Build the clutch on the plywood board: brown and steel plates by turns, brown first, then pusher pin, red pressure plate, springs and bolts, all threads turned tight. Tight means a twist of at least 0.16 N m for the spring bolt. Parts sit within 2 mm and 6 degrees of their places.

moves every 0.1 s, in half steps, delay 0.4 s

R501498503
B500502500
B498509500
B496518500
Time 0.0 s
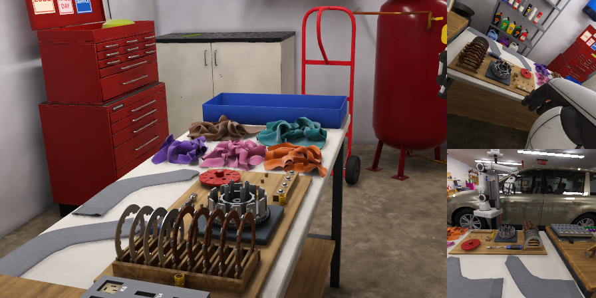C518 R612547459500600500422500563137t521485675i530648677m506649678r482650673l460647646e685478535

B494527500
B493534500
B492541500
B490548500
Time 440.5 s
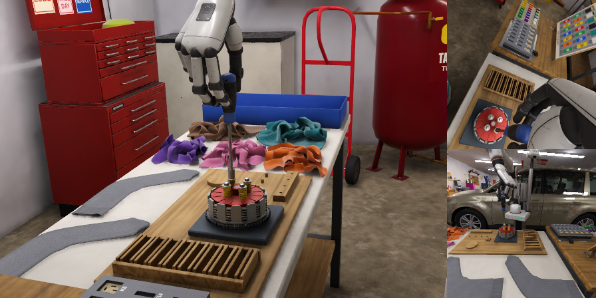C518 R499551506513594531457534416036t521538676i534594678m509595678r486557594l470556585e588496466

R504500500500486496500
hold
hold
hold
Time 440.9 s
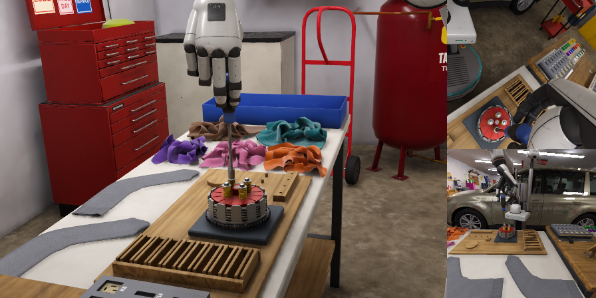C518 R499551506497594533503533406036t521538676i534594678m509595678r486557594l470556585e584500467

Rt500502500i500497500m500497500
R503498499t500504500i500495500m500495500
R501498498m500495500
R501498498500502500500t500504500i499495500m500495500
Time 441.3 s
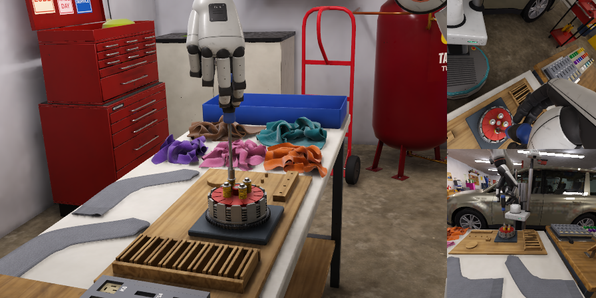C518 R500551506498594534506534406036t521538676i534594678m509595678r486557594l470556585e583501467

R501498498500522500500t500499500i499500500m500495500
R498498499500544500500m500495500
R497498501500560500500t500505499i500497499m500499499r500500499
R496498503499572502500t501514497i499493498m500497498r500501496l500501497
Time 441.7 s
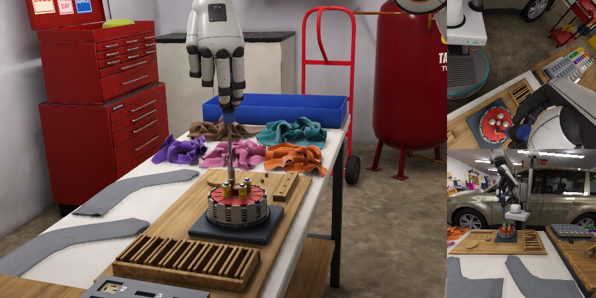C518 R499552506498594534506534406029t522540676i534591678m509591678r486557594l470556585e583501467

R498498504501580503500t502521495i499490498m500494497r500500496l501500496
R498498504501582503500m500492497r500500496l501501496
R499498506503582504500i499490497r500500496l501501496
R500498509503582504500r500500496
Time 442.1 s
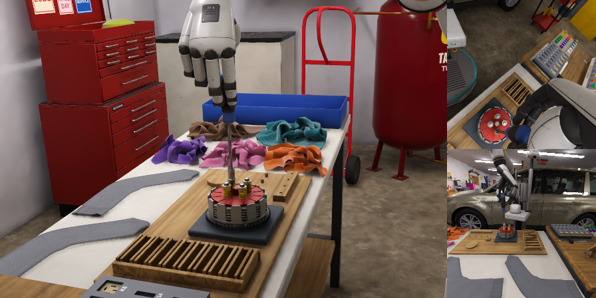C518 R499552505512594532473534410028t521540677i534590678m509588678r486557594l470556584e585499467

R501498507503584504500r500501496l500501497
R501498507503586504500t503519495r500501496l500501497
R503498508504586502500
R503498508504584502500r499501496l500501497
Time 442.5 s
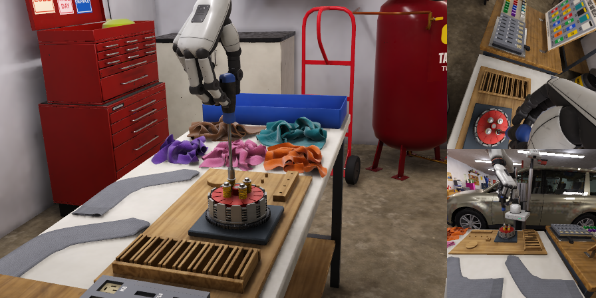C518 R499552505527594522430535438025t521542676i534589678m509588678r486557588l470557579e590495465

R505498507504584502500
R507498508502586501500
R507498508503588499500r500502498l500501498
R508498506503590499500
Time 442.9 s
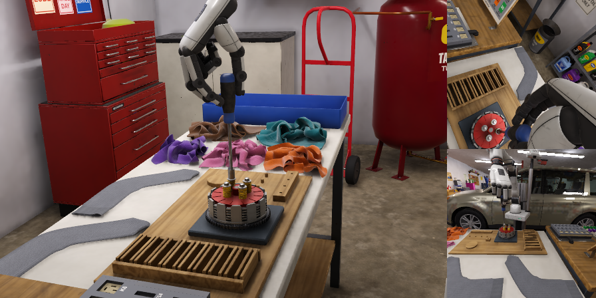C518 R499552506534594501406534494025t521542676i534588678m509588678r486558584l470558576e597490461

R509498504503590499500
R510498503501594498500
R510498503501598498500
R511498501502600496500
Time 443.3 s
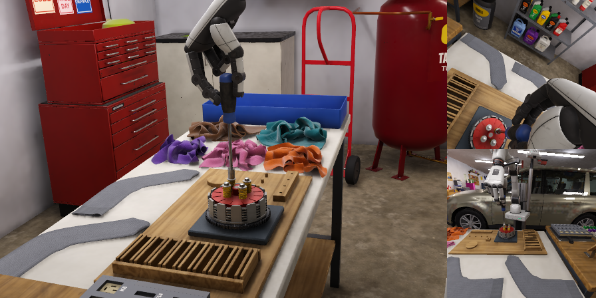C518 R499552507526594479427534559025t521542676i534589678m509588678r486559580l469560573e602486456

R512498499500602496500
R512498497499602497500
R511498496499600497500
R510498494497602496500
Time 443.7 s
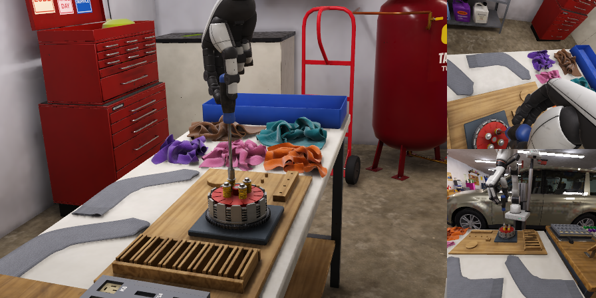C518 R499552507504594467485533593025t521542676i534589678m509588678r486560580l469560572e600487455

R510498494497602496500
R508498493496602498500t504518495m499491496r499501499
R506500492496602498500
R504500491496604498500
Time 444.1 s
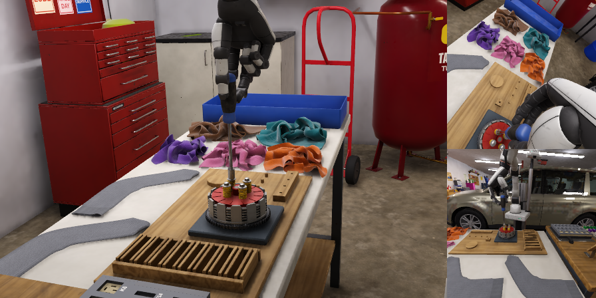C518 R500552507482594473547533582025t521542676i534589678m509588678r486560580l469560572e595489455

R503500490497604501500
R502500492497602501500
R502498492497598501500
R500498496497588501500
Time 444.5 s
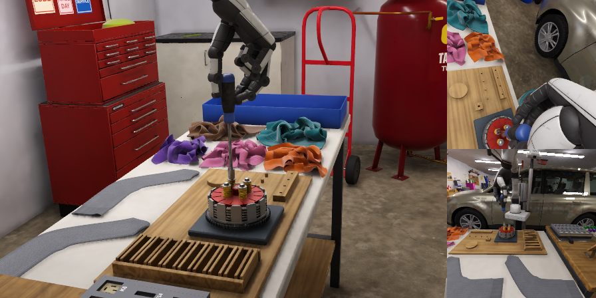C518 R500552507468594493591533525025t522542676i534589678m508588678r485561579l469560572e586495459

R500498496496582503500
R497498496498572504500
R498498499499558502500
R500498500499538502500
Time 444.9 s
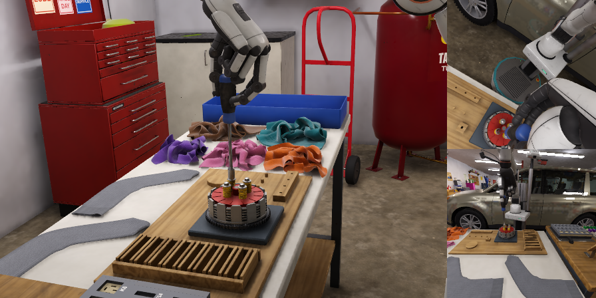C518 R500552506474594520578533447025t522543676i534589678m508588678r485561579l469560572e580502465

Rt502518495i497489497m500492497r500501500
hold
hold
Rt501512497i499493498m500495498
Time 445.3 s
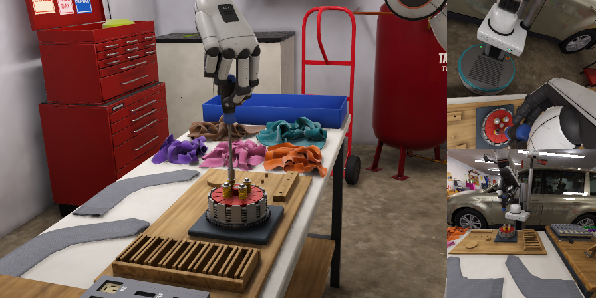C518 R500552505486594530546533418025t522543676i534589678m508588678r485561579l469560572e580503467

R503498504501496503500t500503499i500498499m500499499
R503498504501478503500t500499500i500501500m500501500r500499500
R505498503500458500500t500499500i500501500m500502500
R505498503500438500500t500498500i500502500m500502500
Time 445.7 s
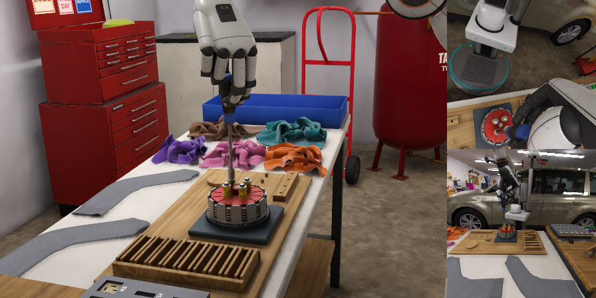C518 R500552505487594530540533415025t522543676i534590678m508588678r486561579l469560572e580503467

R506498505500426500500t500498500i500502500m500503500r500501500
R506498505500416500500t500496500i500503500m500504500
R506500505501408498500
R506500505503398499500t500499500m500501500
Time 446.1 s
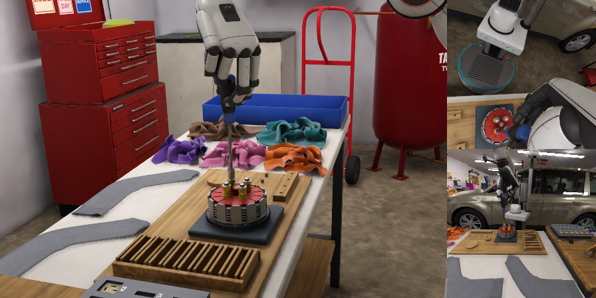C518 R500552506480594526558533426029t522540677i534591678m508589678r486560579l469560572e580502466

R505498507503398499500t500501500i500501500m500502500r500498505l500499502
R503496508503396499500l501496505
R501498507503398499500r500495506l501498505
R499498506503398499500t499500500r500498508l501498508
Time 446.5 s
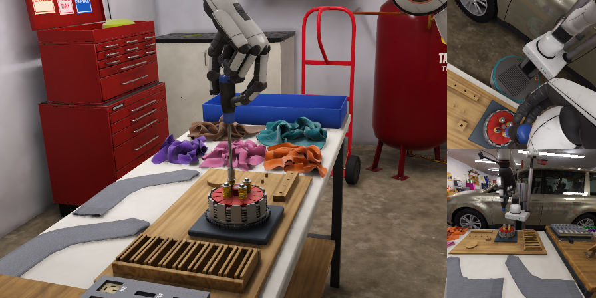C518 R500552506467594507591533477036t522537677i534594678m508593678r486561579l469560572e583499462

R497496505502396501500
R496496505502398501500m501500500r500501505l501499506
R496496505502398501500r500500503
R496496503501400503500
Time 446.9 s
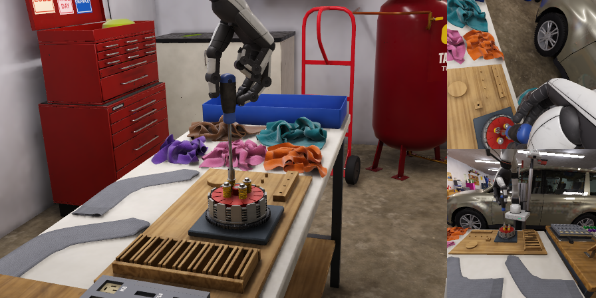C518 R500552507470594485585533541036t522538677i534595678m508595678r486558585l469557576e588494459

R496494500503396504500r500500501
R496494498502400505500
R495496497500402504500
R496496498500404504500
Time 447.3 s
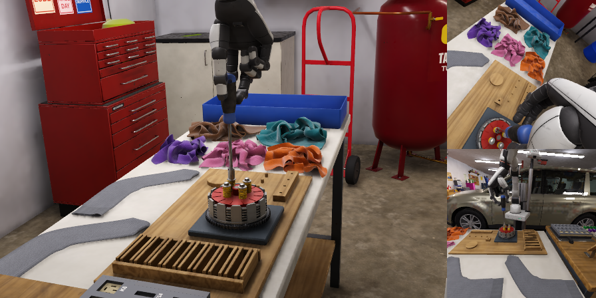C518 R499552507495594467521534592036t521538677i534595678m509595678r486557593l470556584e597489456

R497496496500410504500
R500496496500414504500
R499498493500414504500
R501496494500414504500
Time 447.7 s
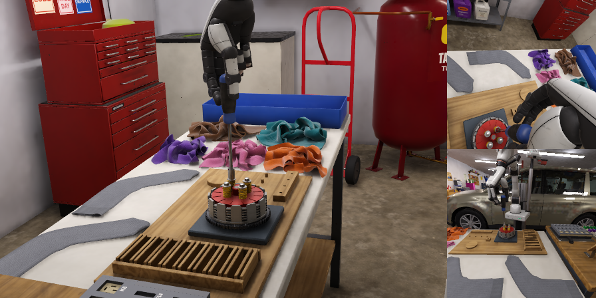C518 R499552506517594470459534585036t521538677i534595678m509595678r486557593l470556584e600487456

R503496495499416502500
R503496495499416502500
R503498495497416501500
R505498494497416501500
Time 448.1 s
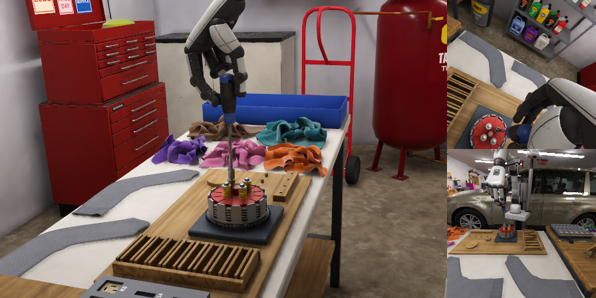C518 R499552506532594490412534533036t521538677i534595678m509595678r486557593l470556584e600488458

R505498494497414501500
R507498495498414499500
R507498495498418499500
R507500495496418498500
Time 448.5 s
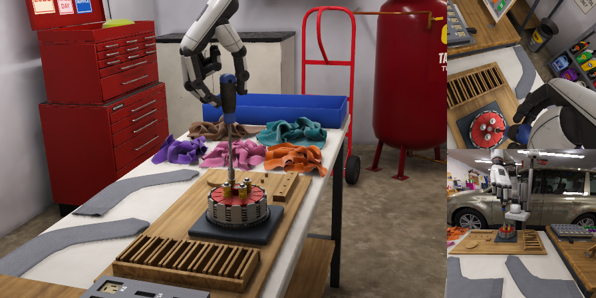C518 R499552506532594511410534473036t521538677i534595678m509595678r486557593l470556584e596491462

R508498497499420497500
R508500497499422497500
R508498497499428497500
R507500499500440496500
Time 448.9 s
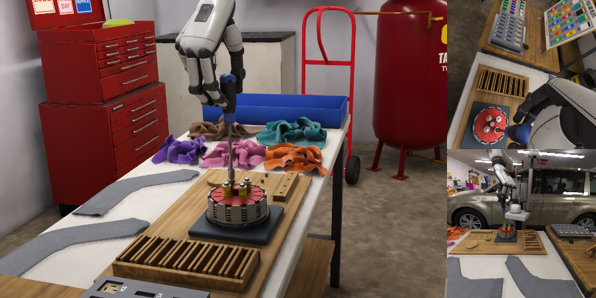C518 R499552506518594528444533424036t521538677i534595678m509595678r486557593l470556584e590495465

R505500498500462496500
hold
R504498500499498497500
hold
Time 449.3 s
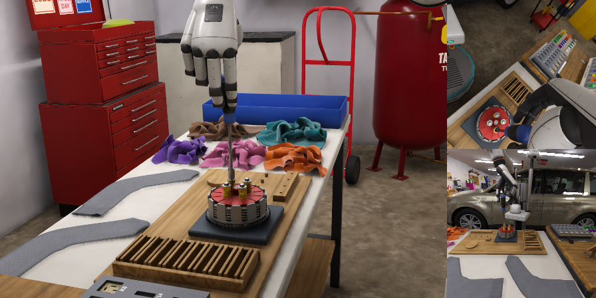C518 R499551506499594534495534406036t521538677i534595678m509595678r486557593l470556584e585499467

hold
Rt500501500i500499500
R503498499t500505500i500494500m500495500
hold
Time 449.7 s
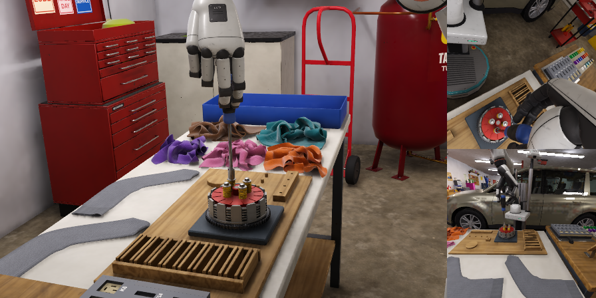C518 R499552506497594534507534406036t521538677i534595678m509595678r486557593l470556584e583501467

Rt500505500i500494500m500495500
Rt500499500i500494500m499500500
Rt500501500i499498500m500499500
Rt501509498i499497499m500496499r500500499l500500499
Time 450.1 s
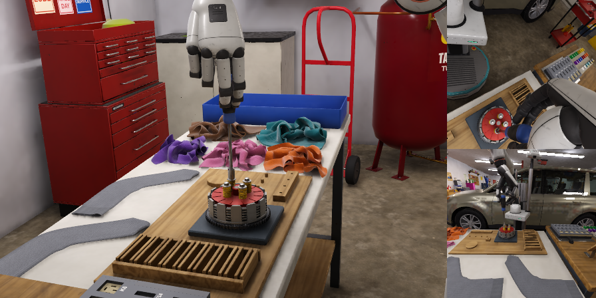C518 R499552506497594533507534406031t521540677i534592678m509593678r486557593l470556584e583501467

Rt501516496i499495498m500493498r500500496l501500496
Rt501513497i499495498m499495498
Rt501513497i499493498m499494498r500500496l501501496
Rr500500496l501501496
